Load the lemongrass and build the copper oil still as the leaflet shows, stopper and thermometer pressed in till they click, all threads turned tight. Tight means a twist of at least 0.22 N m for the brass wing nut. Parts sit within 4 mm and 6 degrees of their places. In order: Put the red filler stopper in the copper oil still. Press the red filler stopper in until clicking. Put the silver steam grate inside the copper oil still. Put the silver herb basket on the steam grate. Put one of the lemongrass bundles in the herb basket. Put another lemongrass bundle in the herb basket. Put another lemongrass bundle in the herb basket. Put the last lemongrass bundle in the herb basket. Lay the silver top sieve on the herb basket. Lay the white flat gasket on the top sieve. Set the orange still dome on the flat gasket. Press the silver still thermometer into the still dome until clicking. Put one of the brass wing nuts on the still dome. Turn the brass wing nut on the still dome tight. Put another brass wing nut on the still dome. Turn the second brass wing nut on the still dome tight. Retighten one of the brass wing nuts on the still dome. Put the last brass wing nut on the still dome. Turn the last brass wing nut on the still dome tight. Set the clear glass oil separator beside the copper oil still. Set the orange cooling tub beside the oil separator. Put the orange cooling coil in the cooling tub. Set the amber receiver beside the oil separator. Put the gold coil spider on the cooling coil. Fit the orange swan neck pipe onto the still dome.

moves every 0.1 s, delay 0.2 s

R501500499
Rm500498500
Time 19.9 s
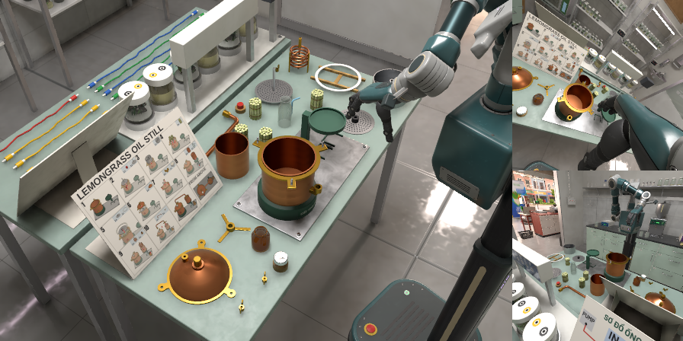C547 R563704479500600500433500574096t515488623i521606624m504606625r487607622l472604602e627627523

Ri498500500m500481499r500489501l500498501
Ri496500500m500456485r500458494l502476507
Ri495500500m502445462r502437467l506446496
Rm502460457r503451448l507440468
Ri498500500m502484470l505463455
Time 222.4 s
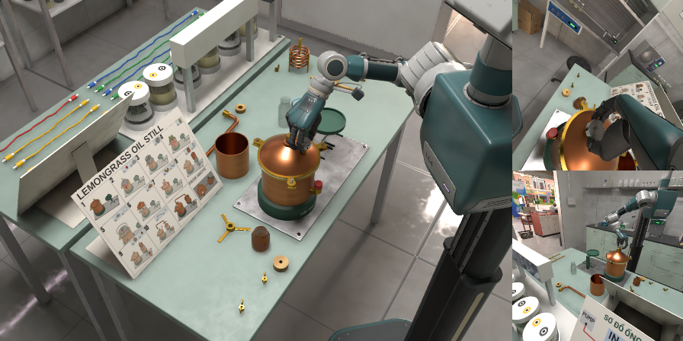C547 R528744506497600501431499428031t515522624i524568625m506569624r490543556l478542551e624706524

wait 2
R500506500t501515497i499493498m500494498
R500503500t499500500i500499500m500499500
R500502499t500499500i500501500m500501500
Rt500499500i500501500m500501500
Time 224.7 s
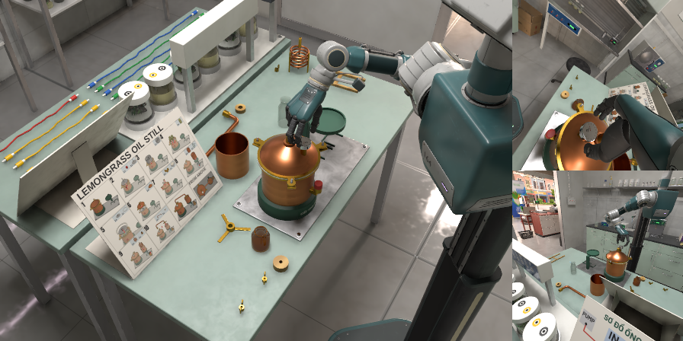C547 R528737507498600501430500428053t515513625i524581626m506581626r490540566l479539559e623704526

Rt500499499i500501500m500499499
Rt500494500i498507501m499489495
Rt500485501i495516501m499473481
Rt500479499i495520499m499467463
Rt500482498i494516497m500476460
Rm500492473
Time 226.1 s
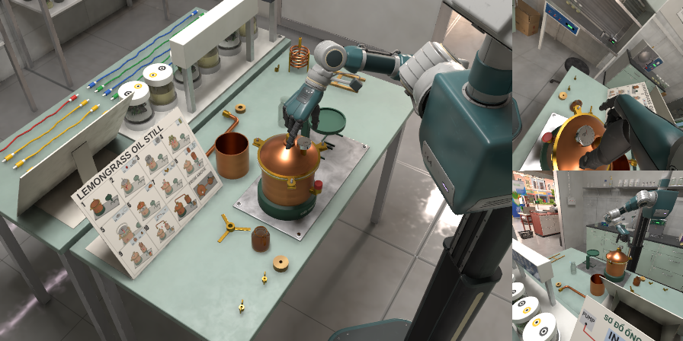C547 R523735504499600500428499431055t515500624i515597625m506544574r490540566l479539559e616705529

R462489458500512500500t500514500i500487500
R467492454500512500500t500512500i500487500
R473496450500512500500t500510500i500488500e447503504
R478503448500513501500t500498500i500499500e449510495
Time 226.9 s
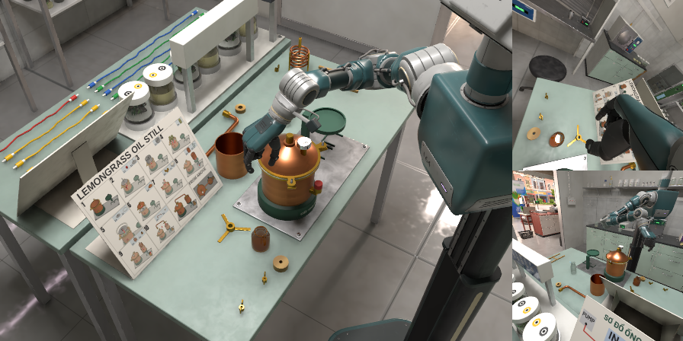C547 R497732471500600501409500459024t515520624i515574625m506544574r490540566l479539559e577708534

R504549473500512501500t501512498i501488498m500500498r500500498l500501499
R506552479500512501500t500501500i500499500m500500499r500499500l500501500
R507553482500512500500t500505499i500495499
R507553482500511500500t499496501i499504501m500500501r500500501l500500501
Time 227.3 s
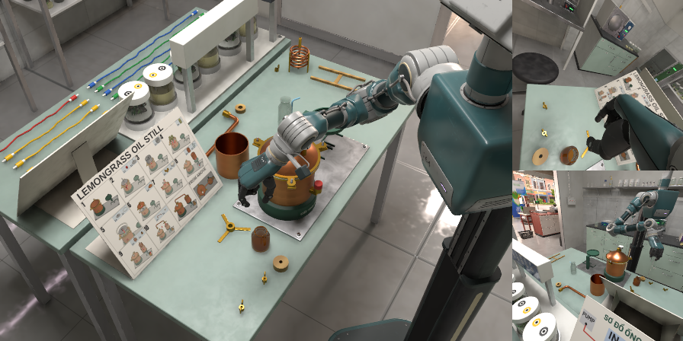C547 R495752455500600501402500479010t516529623i516565624m506544573r490541565l478539559e577727515

R506553481500511500500
R506553481500511500500
R506553481500512501500
R506550483500511501500e514512471
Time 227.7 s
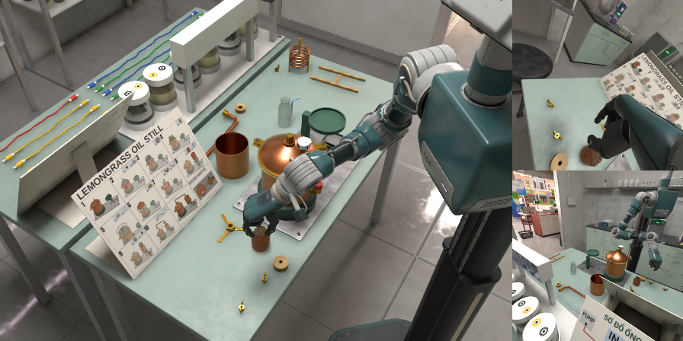C547 R497772448500600500400501494014t515526624i515567625m506543574r490540566l478540560e583734505

R506544487500508500500
R504535492500506500500
R502525496
R501515498
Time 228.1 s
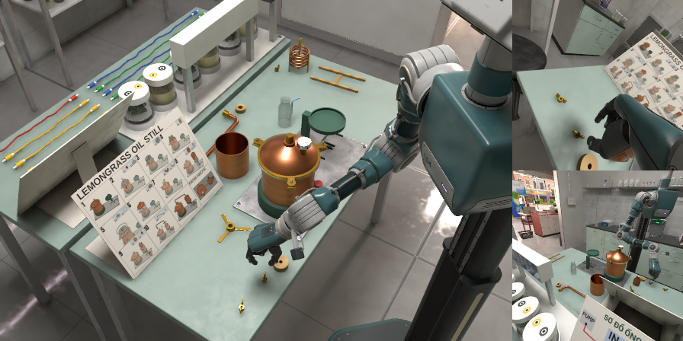C547 R499795441501600500401501510015t515525624i515568625m506544574r490540566l478540560e589740490

R501506499
hold
hold
hold
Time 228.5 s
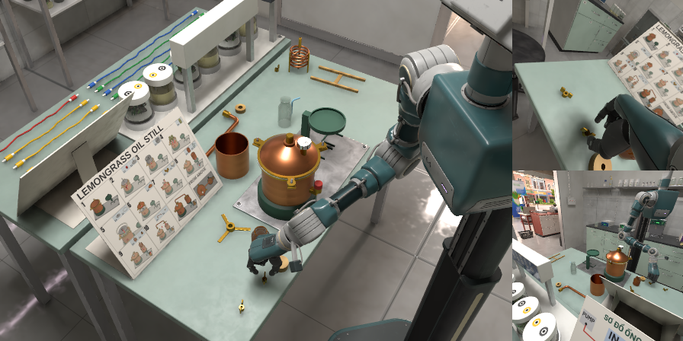C547 R499801440500600500401500512015t515525624i515568625m506544574r490540566l478540560e589740488

hold
hold
hold
R502500500
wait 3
R501509499
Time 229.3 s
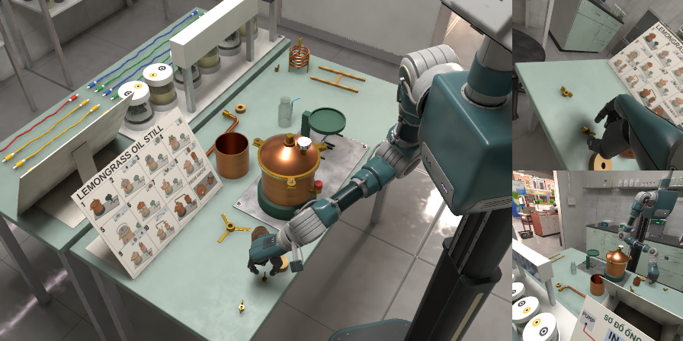C547 R500801440500600500401500512015t515525624i515568625m506544574r490540566l478540560e590740488

R502519499500499501500
R502520499
R502514499500499500500
R501507499
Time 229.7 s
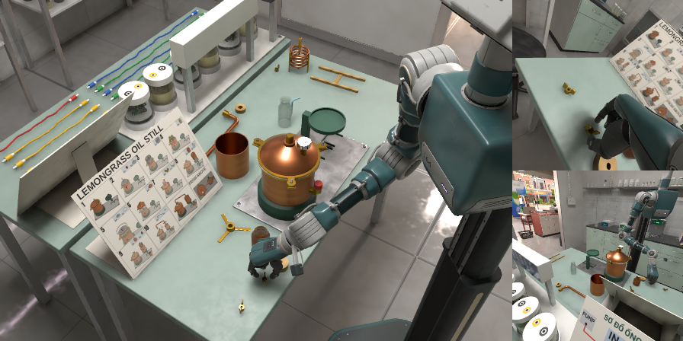C547 R500807440500600500401500511015t515525624i515568625m506544574r490540566l478540560e590740487

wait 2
Rt500502500i500498500
Rt500505500i500496500
Ri500495500
Rt500504500i500495500
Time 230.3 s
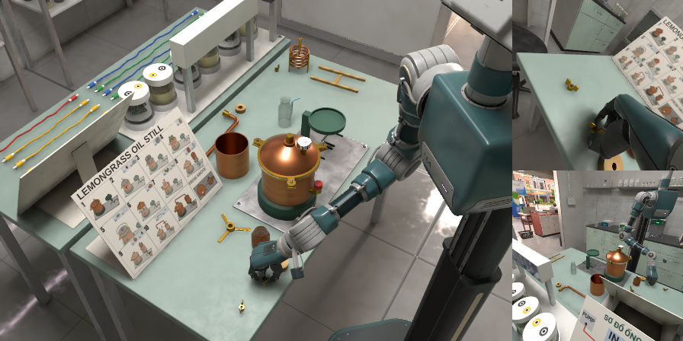C547 R500809440500600500401500511013t515527624i515567625m506544574r490540566l478540560e590741487

Rt500503500i500495500
Rt500503500i501495500
Rt500503500i501495500
Rt500503500i501494500
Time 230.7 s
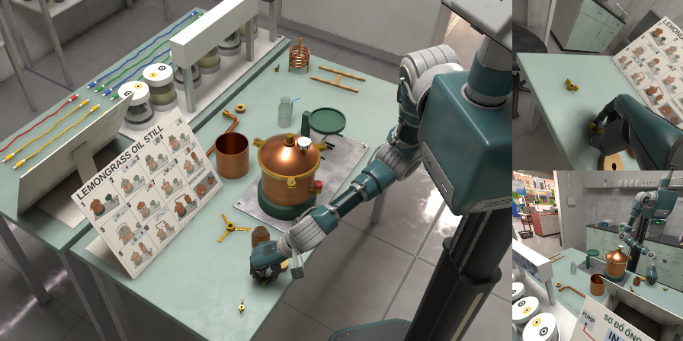C547 R500809440500600500401500511006t515531624i515562626m506544574r490540566l478540560e590741487

Rt500504500i500496500
Rt500502499i500496498
Rt500507498i501492497m500500498r500500498l501500498
Rt501511496i502488495m500500497r500500497
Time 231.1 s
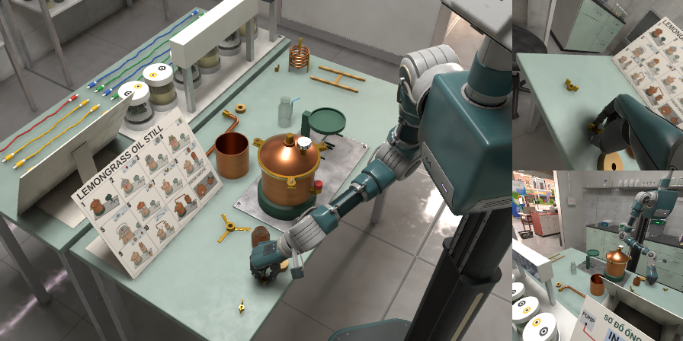C547 R500808440500600500401500511003t515533625i516559626m506544574r490540566l478540560e590741487

Rt501507498i501493498m500500497r500500497l501500497
Rt501504499i501496499m500500497r500500497
Rm500500497r500500497l500500498
Rm500500497l500500498
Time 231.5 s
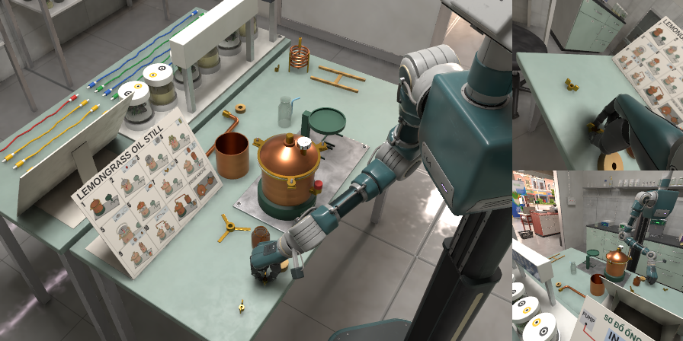C547 R500809440500600500401500511002t515534624i516557625m507544571r490540563l479540557e590741487

Rm500500497r500501498l500501498
R500498499
R500490499
R500479501
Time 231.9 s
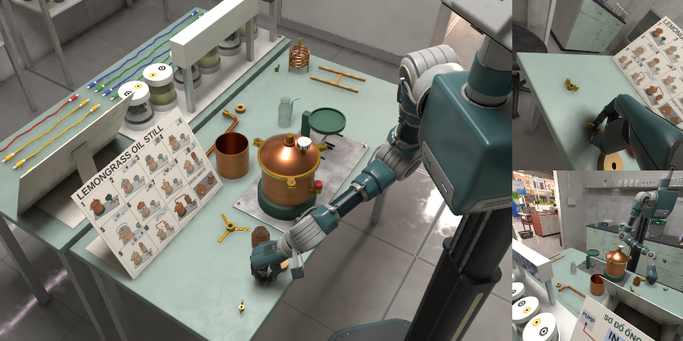C547 R500808440500600500401500511002t515533624i516558625m507544567r490541560l479541554e590741487

R497469505500498500500
R493463511500495500500e491493524
R488458517500493500500e484490532
R485455521500491500500e481487535
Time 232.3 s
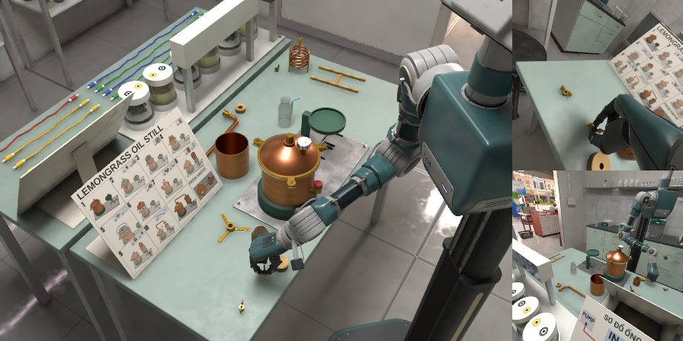C547 R499799442500600500400500509002t515533624i516558625m507544567r490541560l479541554e590740489

R484454522500491500500t501506498i501495498m500500499r500501499l500500499e480484535
R484454522500491500500t500504499i500496499
R485455524500490500500t500505498i500495498
R486458528500490500500t501504499i500496499
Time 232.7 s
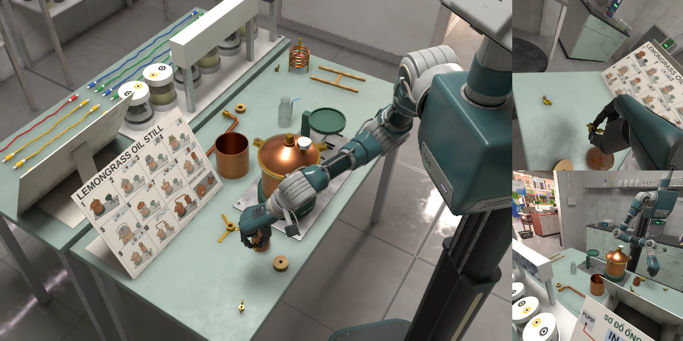C547 R493780451500600500400500496002t515534624i516558625m507544566r490541559l478541554e583735503

R488462534500490500500
R490466539500490500500m500500501
R492471543500489500500
R493476546500490499500
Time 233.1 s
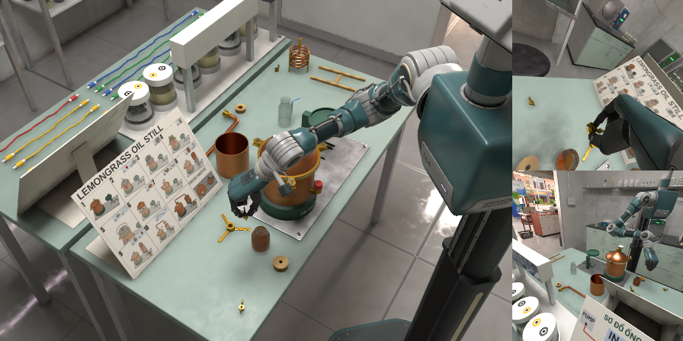C547 R487763464500600500402500482002t516534624i516558625m507544566r490542559l478541553e576724519

R495482549500490499500
R497485550500490500500
R500488551500491500500t500505499i501495498
R502489551500491500500t500506499i501493498m500500499e512455521
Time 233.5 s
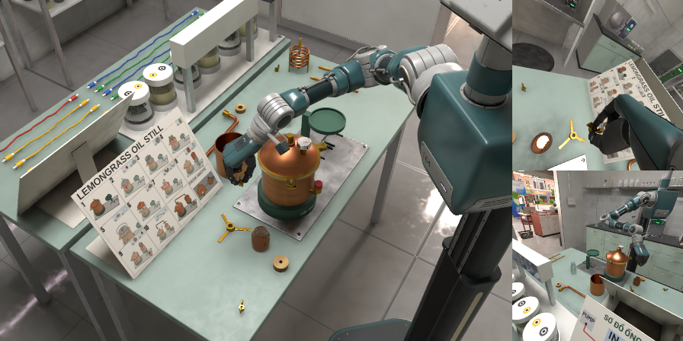C547 R484754485500600500406501467002t516534624i516558626m507544567r490542559l478541553e575704536

R506491550500491500500t500505499i501495499e518471513
R512493550500490500500e524488506
R519496548500490500500
R523498546500491500500t500506498i501494498
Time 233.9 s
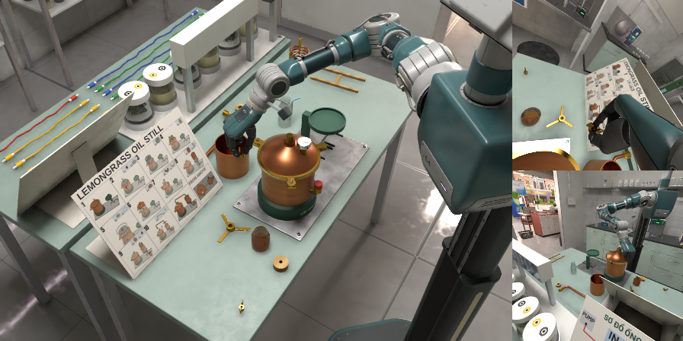C547 R485749507500600500411500454002t515534624i516558626m507544566r490542559l478541553e581686546

R522502539500492500500t500507498i501492497m500501499r499501499l500500499
R519506530500493500500t500508498i501491497m500501498r499501498l500501498
R512511517t501510497i501491497
R505513507501498499500t501506498i501495498m500500498r500500498
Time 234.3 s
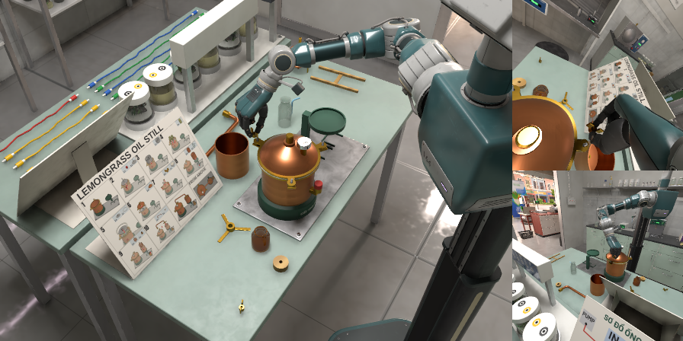C547 R495750526499600499418499442002t515534624i516557625m507545565r490542558l478541552e594690544

R501509501t501504499i501497499m500499500r501500500l501500500
Ri501496499m500499502r500500501l501499501
Rr500499502l501499502
hold
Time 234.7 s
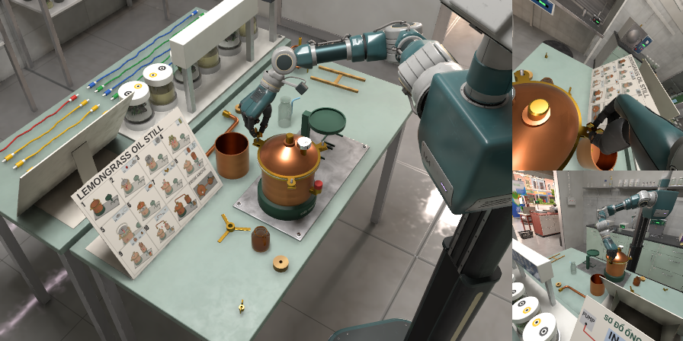C547 R496754528500600500419500441002t515534624i516558625m507544564r490543557l478542552e595691544

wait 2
R500502499500500502500
R499504500500501504500
R500506500
R501507499
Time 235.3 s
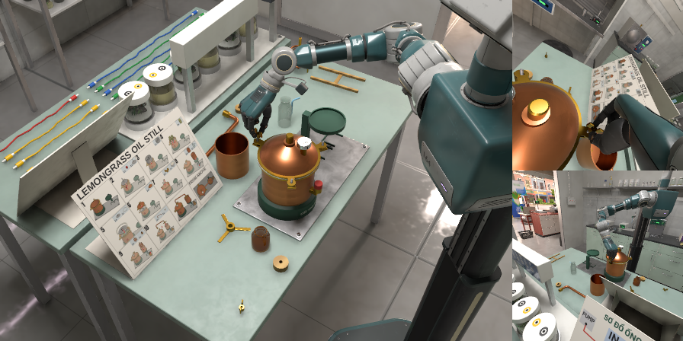C547 R496754529498600500419499441002t515534624i516558626m507544566r490542559l479541553e595692543

R500507499
R500505499
R501503499
hold
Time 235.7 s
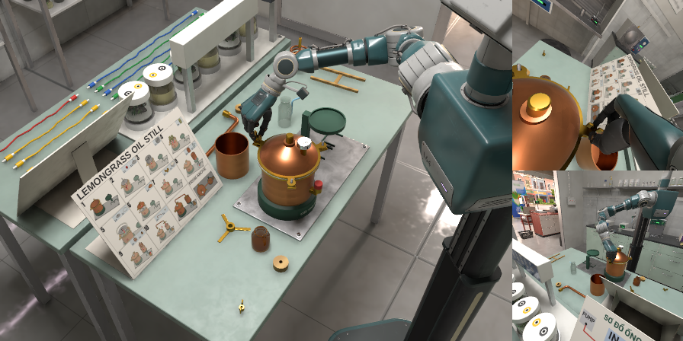C547 R496757529497600500419498442002t515534624i516558626m507544566r490542559l479541553e595693542

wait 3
Rt500503499i500498499
Rt500499500i500499500
Ri500501500
Rt500498500i500501500
Rt500498500i500502500
Rt500497500i500503500
Rt500495500i499507499m500500502r500500502l500500502
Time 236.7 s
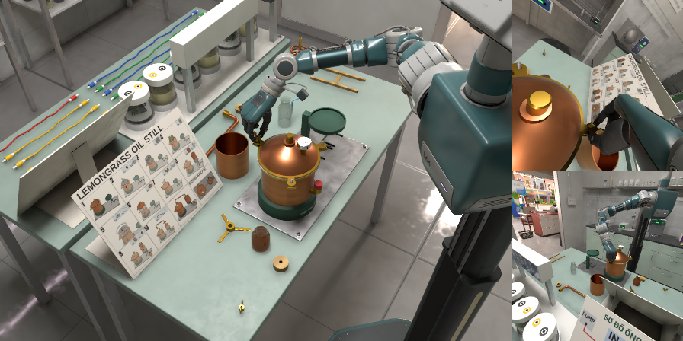C547 R496758529497600500419498442004t515532624i516560626m507544566r490542559l479541553e595693542

Ri499505499m500499505r500500503l500498503
Rt500498500i499503500r500500504
Rm499500505l501499503
Rm499500502r500500502
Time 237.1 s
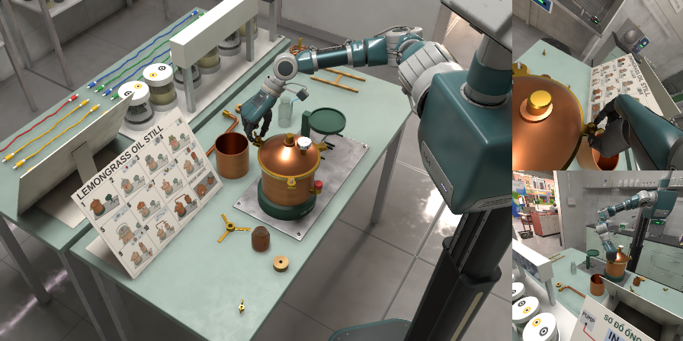C547 R496758529497600500419498442011t515528624i515565625m507544568r490541561l479540555e595693542

Rm500500502r500500502
Rm500500502l500500502
Rr500499501
Rm500501501r500499501
R500496499t500494500i500506500r500499501
R500491498501500499500t500488500i500511500e497493503
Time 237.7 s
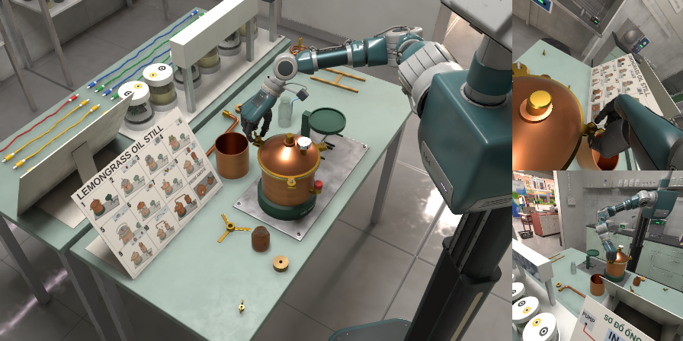C547 R496758529497600500419498442012t515527624i515566625m506543574r490541565l479539559e595693542

R501488498501500498500t500484500i500516500e497490504
R501486499500500498500t500485500i500514500
R503488501
R507491503500500499500
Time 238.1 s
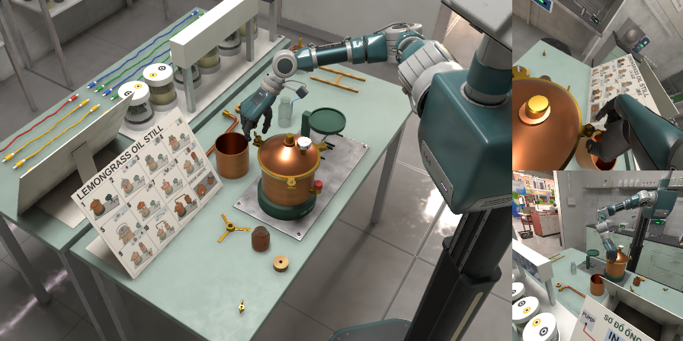C547 R496755529498600501419499441029t515517624i515577626m506544574r490540566l479539560e595691543

R510494504
R511496505
R510501504
R506506503
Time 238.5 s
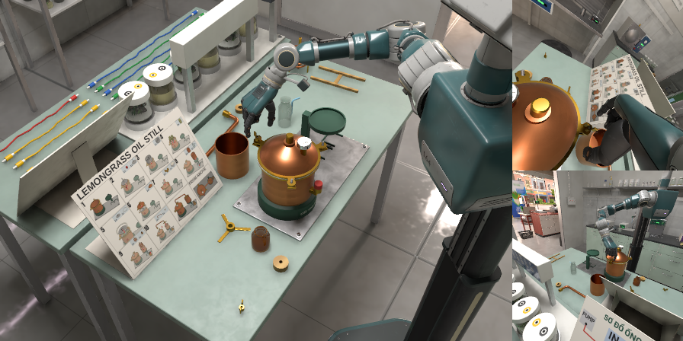C547 R499751530500600501419500442042t515507624i515586626m506544574r490540566l479539560e598690543

R503510501
R501510499
R501508499
hold
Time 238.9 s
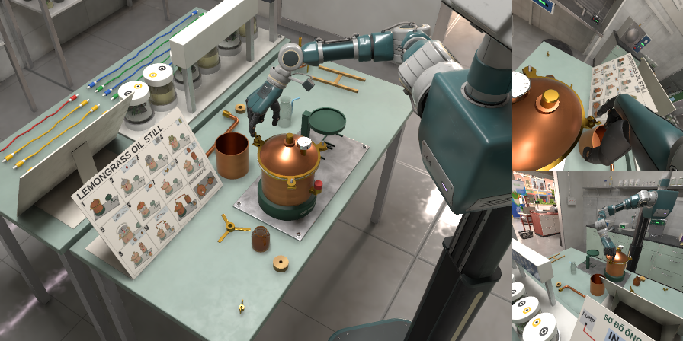C547 R501753532500600500419500442042t515507624i515586626m506544574r490540566l479539560e599691542

hold
hold
hold
R500499504
R500499510
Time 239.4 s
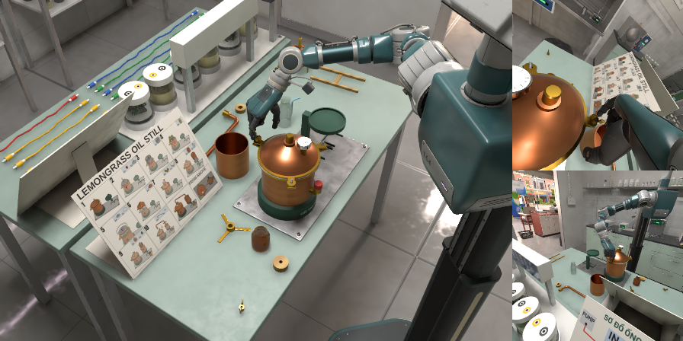C547 R501756532500600501419500442042t515507624i515586626m506544574r490540566l479539560e599692542

R502499512
R506500511
R510500508
R513500505
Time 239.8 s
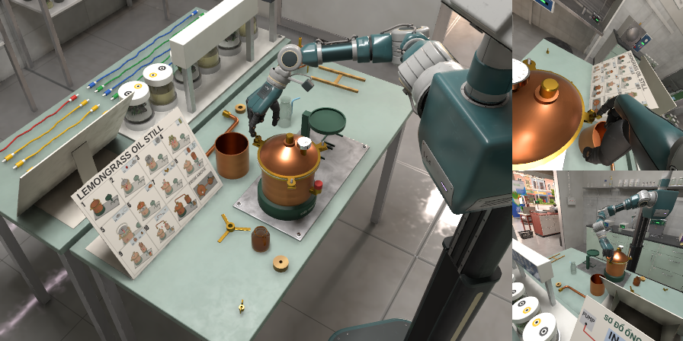C547 R501755536500600500419500441044t515507624i515588625m506544574r490540566l479539560e599693542

R515500500i499495500
R515500496i500493500
R513500491i501491500
R510500487i502491500
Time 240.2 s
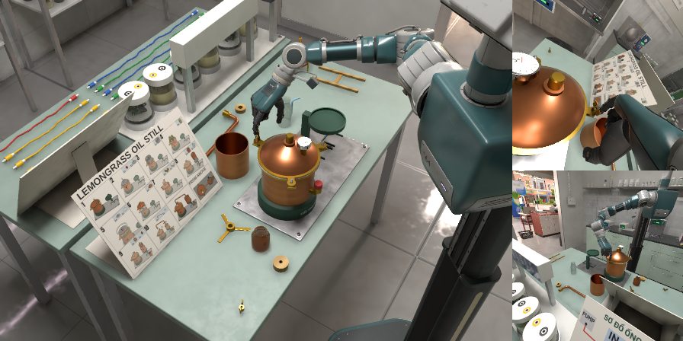C547 R505756538500600501419500442046t515507624i514592625m506544574r490540566l479539560e603693541

R506500485i502494501e504507496
R501500484i502498501e500511495
R494500486i502501501e494508498
R490500489i502503500
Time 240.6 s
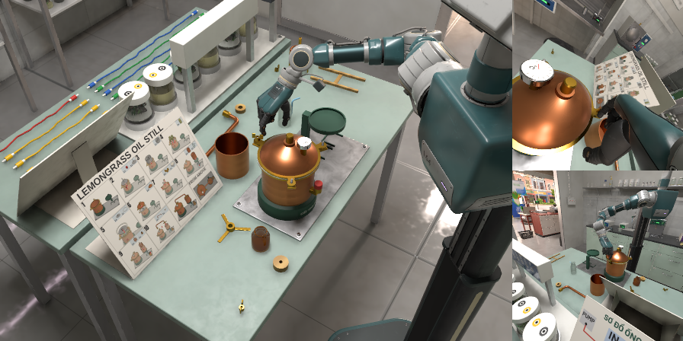C547 R509756533500600501418500442040t515507624i514581625m506544574r490540566l479539560e607696539

R487500495i501505500
R487500499i501507500
R487500503i500508500
R489500507i499508500
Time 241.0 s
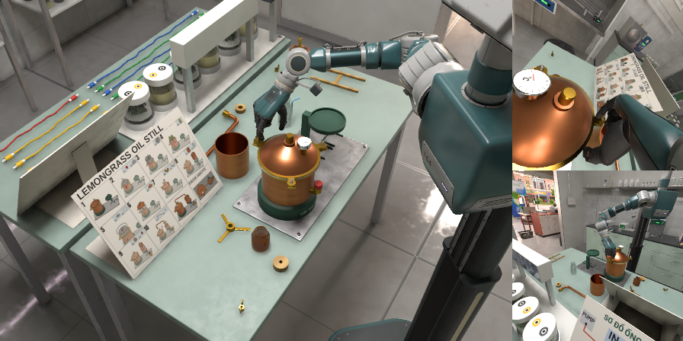C547 R505756530500600501419500442039t515507624i516580626m506544574r490540566l479539560e604696539

R493499510i498507499
R497499512i498506499
R502499513
R507500512i497500500
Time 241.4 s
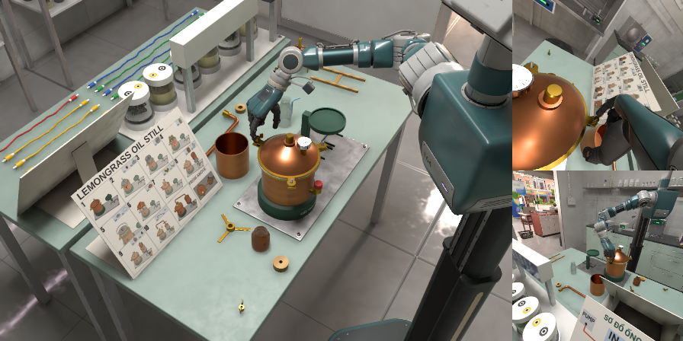C547 R501756533500600500419500441044t515507624i517589625m506544574r490540566l479539560e599696540

R511500508i497497500
R514500505i498495500
R515500500i499493501
R515500495i500491501
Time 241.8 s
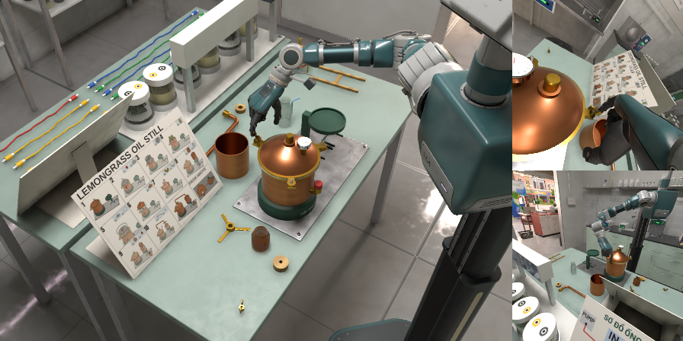C547 R503756537500600500419500441047t515507624i515594625m506544574r490540566l479539560e601696540

R513500490i501489501
R510500487i503488501
R507500483i503490501
R501500484i503496500
